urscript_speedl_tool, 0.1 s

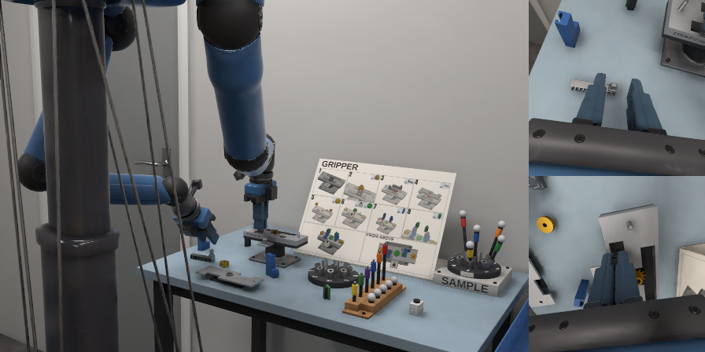R -5 445 1651, 0 100 1, 55 -1 83, 6. L -148 472 1613, 33 71 62, 88 0 -47, 29. Base. Camera 549, 0 18 98, 100 -1 0

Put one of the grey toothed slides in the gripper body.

speedl(in_tool([0.000, -0.005, 0.008, 0.00, 0.00, 0.00]), a=5) # right
rq_move(255) # right
speedl(in_tool([0.000, 0.000, 0.000, 0.00, 0.00, 0.00]), a=5) # left
rq_move(177) # left
set_base([0.000, 0.000, 0.00])
